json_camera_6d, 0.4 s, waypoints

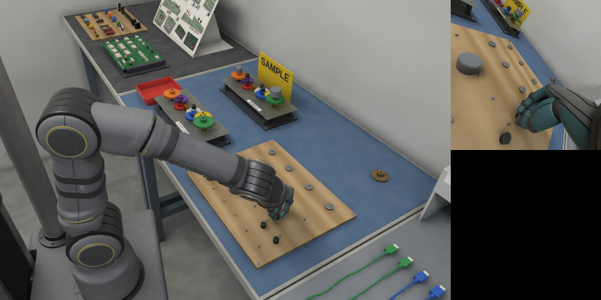R 117 146 852, -1 77 64, 71 -44 55, 5, tips 13 31 104, 20 49 105, 5 49 105. Base. Camera 669, 1 -77 -64
{"arm": {"position": [0.117, 0.146, 0.852], "rotation": [-0.702, -0.461, 0.543, 0.712, -0.441, 0.546], "gripper": 0.005, "thumb": [0.013, 0.031, 0.104], "index": [0.020, 0.049, 0.105], "middle": [0.005, 0.049, 0.105]}, "base": [0.000, 0.000, 0.000]}

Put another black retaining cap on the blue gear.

{"arm": {"position": [0.105, 0.111, 0.847], "rotation": [-0.702, -0.461, 0.543, 0.712, -0.441, 0.546], "gripper": 0.000, "thumb": [0.013, 0.040, 0.102], "index": [0.019, 0.045, 0.104], "middle": [0.005, 0.045, 0.104]}, "base": [0.000, 0.000, 0.000]}
